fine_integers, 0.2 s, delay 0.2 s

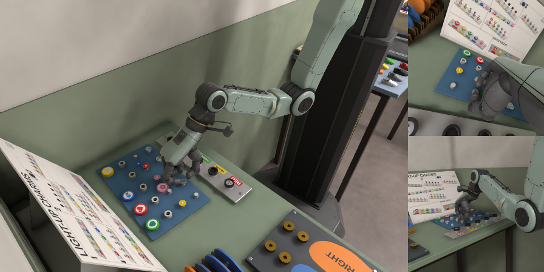R 612 -149 843, 4 12 -99, 95 -31 0, 8, tips 22 37 128, 24 76 130, 8 52 90, -13 48 80. Camera 1038 282 1535, -58 -48 -65, -65 76 1
61171,-14932,84287,-24777,-17978,-1535,775,2235,3724,12832,2368,7572,13050,810,5246,8977,-1344,4847,7962

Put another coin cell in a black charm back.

61277,-14936,83136,-24793,-17979,-1552,62,2235,4124,12832,2495,6868,13060,819,5246,8959,-1346,4858,7959
